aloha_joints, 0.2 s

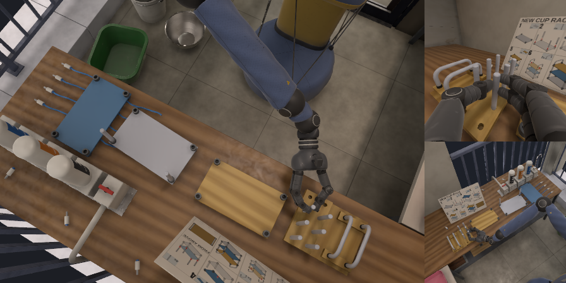R joints 99 4 -124 95 -2 -52 -147, 919 315 104, 82 50 -27, 52 -86 0, 7, tips 0 -14 175, 15 15 178, -15 15 178. Torso joints 533. Base. Camera 1143 88 1112, -25 -14 -96, -48 88 0
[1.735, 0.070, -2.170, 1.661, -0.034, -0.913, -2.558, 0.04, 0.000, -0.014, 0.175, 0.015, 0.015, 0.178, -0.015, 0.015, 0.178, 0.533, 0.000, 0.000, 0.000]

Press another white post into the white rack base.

[1.744, 0.077, -2.153, 1.668, -0.057, -0.909, -2.550, 0.00, 0.000, 0.015, 0.158, 0.015, -0.009, 0.166, -0.015, -0.010, 0.166, 0.533, 0.000, 0.000, 0.000]
